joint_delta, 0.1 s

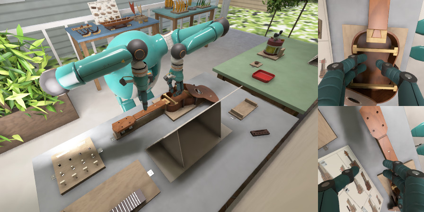R joints 123 78 -63 117 114 -102 -83, 423 -193 196, 0 0 -100, -90 43 0, 48, tips 0 -33 145, 12 32 147, -12 32 147. L joints 135 56 -86 125 -71 76 -85, 370 37 106, 0 -6 -100, -100 0 0, 18, tips 0 18 146, 12 -16 147, -12 -17 147. Torso joints 366. Base. Camera 876 -440 646, -59 43 -68, 61 79 -3

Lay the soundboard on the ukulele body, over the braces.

R500500500500500500500501t500500500i500501500m500501500 L500500500500500500500491t500495500i500505500m500505500
